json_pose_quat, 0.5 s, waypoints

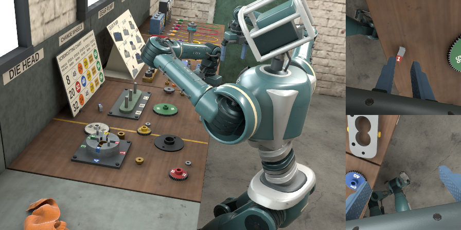R 430 -417 180, 0 0 -100, -36 -93 0, 110. L 329 -61 97, 1 1 -100, 100 9 1, 25. Base. Camera -447 1123 760, 54 -70 -47, -75 -65 9
{"right": {"position": [0.430, -0.417, 0.180], "rotation": [0.002, -0.983, 0.186, 0.001], "gripper": 0.110}, "left": {"position": [0.329, -0.061, 0.097], "rotation": [0.000, -0.674, -0.738, -0.009], "gripper": 0.025}, "base": [0.000, 0.000, 0.000]}

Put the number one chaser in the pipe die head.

{"left": {"position": [0.327, -0.073, 0.067], "rotation": [-0.002, -0.722, -0.691, -0.007]}}
